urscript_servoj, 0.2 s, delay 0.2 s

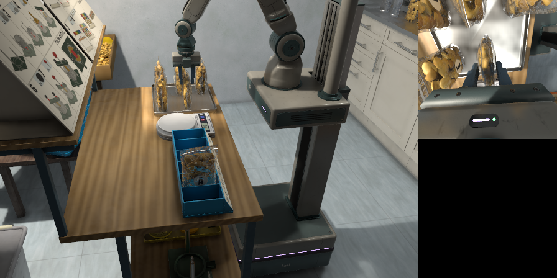R joints 4 24 -13 128 10 29 69, 435 -101 117, 0 0 -100, -100 6 0, 35. Torso joints 595. Base. Camera 601 1286 747, -16 -82 -55, -98 18 1
servoj([0.0666, 0.4173, -0.2243, 2.2267, 0.1782, 0.5122, 1.2072])
rq_move(173)
set_torso([0.595])
set_base([0.000, 0.000, 0.0000])

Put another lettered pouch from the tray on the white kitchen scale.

servoj([0.0139, 0.3236, -0.2580, 2.2034, 0.1330, 0.6274, 1.2636])
rq_move(182)
